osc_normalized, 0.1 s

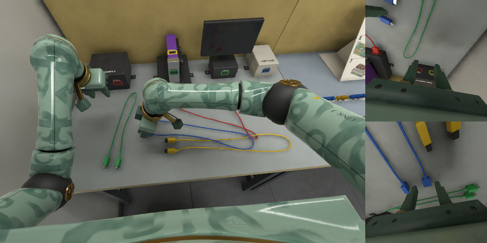R 436 98 33, 8 33 -94, -97 24 1, 42. L 523 231 137, 33 0 -94, 0 100 0, 38. Base. Head -5 59. Camera 128 -6 574, 52 -5 -86, -9 -100 0

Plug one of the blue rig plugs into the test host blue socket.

[-0.003, -0.009, -0.025, 0.000, 0.000, 0.000, 0.23, 0.000, 0.000, 0.000, 0.000, 0.000, 0.000, 0.30, 0.000, 0.000, 0.000, 0.000, 0.000]
